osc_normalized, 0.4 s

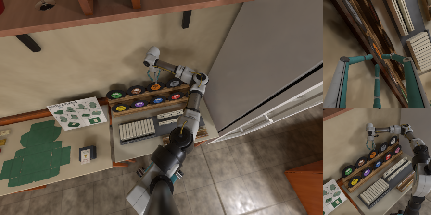R 531 -555 337, 0 0 -100, 10 100 0, 32, tips 0 -22 200, 19 11 200, -19 11 199. Base. Head -49 64. Camera 16 -59 1269, 28 -32 -90, -75 -66 0

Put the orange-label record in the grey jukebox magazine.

[-0.001, 0.003, -0.142, 0.001, 0.000, 0.014, 0.84, 0.000, 0.046, 0.000, -0.042, -0.019, 0.000, 0.035, -0.018, 0.000, 0.000, 0.000, 0.000, 0.000, 0.000]
